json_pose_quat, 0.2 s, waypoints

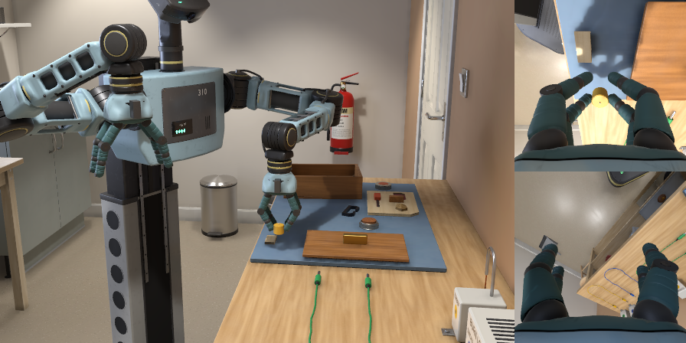R 364 -406 1134, 0 0 -100, 36 93 0, 112, tips 19 -66 131, 19 66 131, -19 66 131, -19 -66 131. L 391 22 900, 0 0 -100, 87 50 0, 19, tips 19 18 131, 19 -18 131, -19 -19 132, -19 19 132. Base. Camera 1220 -1093 1393, -61 75 -25, 78 63 -1
{"right": {"position": [0.364, -0.406, 1.134], "rotation": [0.001, -0.184, -0.983, 0.000], "gripper": 0.112, "thumb": [0.019, -0.066, 0.131], "index": [0.019, 0.066, 0.131], "middle": [-0.019, 0.066, 0.131], "ring": [-0.019, -0.066, 0.131]}, "left": {"position": [0.391, 0.022, 0.900], "rotation": [0.002, 0.501, 0.865, 0.000], "gripper": 0.019, "thumb": [0.019, 0.018, 0.131], "index": [0.019, -0.018, 0.131], "middle": [-0.019, -0.019, 0.132], "ring": [-0.019, 0.019, 0.132]}, "base": [0.000, 0.000, 0.000]}

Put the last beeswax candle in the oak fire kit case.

{"right": {"rotation": [0.001, -0.181, -0.984, 0.000]}, "left": {"position": [0.401, 0.135, 0.945], "rotation": [-0.002, 0.499, 0.867, 0.000], "middle": [-0.019, -0.014, 0.130], "ring": [-0.019, 0.014, 0.130]}}
